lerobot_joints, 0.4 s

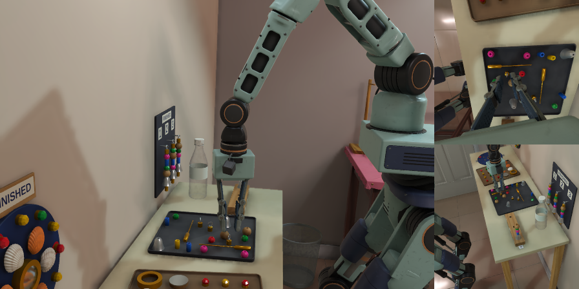R joints -37 49 -16 110 29 25 75, 440 187 64, 0 0 -100, 97 26 0, 22. Torso joints 390. Base. Camera 341 1151 499, 14 -96 -24, -99 -15 4
{"j1.pos": -37.3, "j2.pos": 49.1, "j3.pos": -15.5, "j4.pos": 110.3, "j5.pos": 29.0, "j6.pos": 24.6, "j7.pos": 75.0, "grip.pos": 16, "t1.pos": 390.0, "forward.pos": 0.0, "left.pos": 0.0, "turn_left.pos": 0.0}

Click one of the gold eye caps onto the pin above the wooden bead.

{"j1.pos": -36.1, "j2.pos": 52.5, "j3.pos": -13.9, "j4.pos": 109.0, "j5.pos": 29.9, "j6.pos": 22.3, "j7.pos": 74.2, "grip.pos": 16, "t1.pos": 390.0, "forward.pos": -0.1, "left.pos": -0.1, "turn_left.pos": 0.0}
